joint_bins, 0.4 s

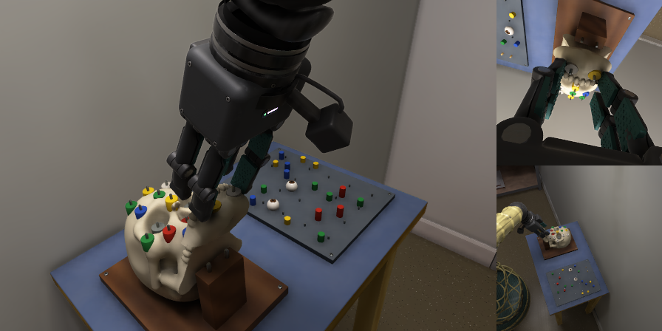R joints 157 10 58 128 -64 -46 84, 504 115 213, 42 8 -91, -21 98 -1, 44. Torso joints 461. Camera 240 244 414, 71 -46 -54, -57 -82 -5

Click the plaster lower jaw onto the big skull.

126 118 122 134 116 141 144 77 128
